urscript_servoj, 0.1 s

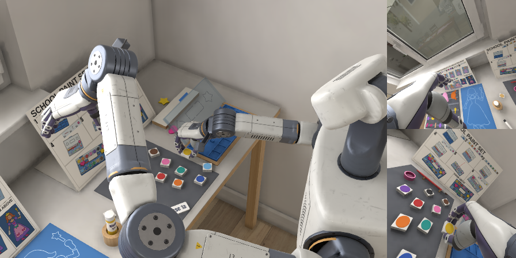R joints -8 39 3 110 15 -62 34, 494 -432 48, 11 -7 -99, 93 -34 13, 25, tips 15 26 124, 24 65 126, 7 66 125, -10 42 56, -22 41 51. L joints 109 9 -73 70 69 -97 57, 625 -10 518, 0 0 -100, -100 0 0, 96, tips 15 12 123, 21 -106 124, 4 -106 125, -13 -107 122, -28 -104 102. Torso joints 659. Base. Camera 204 746 1310, 16 -70 -69, -98 -21 -1
servoj([-0.1330, 0.6836, 0.0493, 1.9118, 0.2617, -1.0834, 0.5923]) # right
rq_move(189) # right
set_thumb([0.015, 0.026, 0.124]) # right
set_index([0.024, 0.065, 0.126]) # right
set_middle([0.007, 0.066, 0.125]) # right
set_ring([-0.010, 0.042, 0.056]) # right
set_little([-0.022, 0.041, 0.051]) # right
servoj([1.9094, 0.1639, -1.2713, 1.2231, 1.1997, -1.6900, 0.9926]) # left
rq_move(0) # left
set_thumb([0.015, 0.012, 0.123]) # left
set_index([0.021, -0.106, 0.124]) # left
set_middle([0.004, -0.106, 0.125]) # left
set_ring([-0.013, -0.107, 0.122]) # left
set_little([-0.028, -0.104, 0.102]) # left
set_torso([0.659])
set_base([0.000, 0.000, 0.0000])

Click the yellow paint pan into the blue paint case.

servoj([-0.2528, 0.6818, 0.1441, 1.8987, 0.1767, -0.8936, 0.5976]) # right
rq_move(229) # right
set_thumb([0.017, 0.046, 0.119]) # right
set_index([0.022, 0.053, 0.122]) # right
set_middle([0.006, 0.058, 0.122]) # right
set_ring([-0.010, 0.044, 0.055]) # right
set_little([-0.021, 0.041, 0.051]) # right
servoj([1.9092, 0.1632, -1.2718, 1.2210, 1.1996, -1.6897, 0.9910]) # left
set_base([0.000, 0.000, -0.0002])
